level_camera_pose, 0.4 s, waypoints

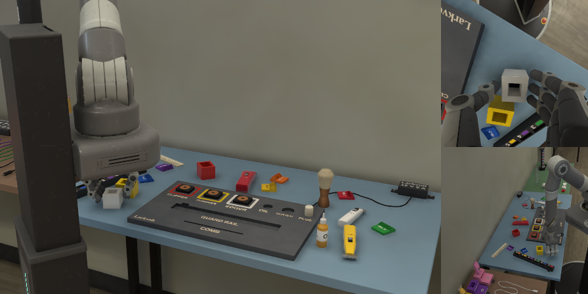R -329 688 1528, 0 100 0, -100 0 2, 58, tips 0 -42 176, 30 39 178, 0 39 178, -30 39 178. Base. Camera 732, 0 33 94, 100 0 0
R418672632500600500400500502058t500500500i500500500m500500500r500500500 B500500500

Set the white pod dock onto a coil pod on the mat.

R418672632500600500400500502041t500511499i500490500m500489500r500490500
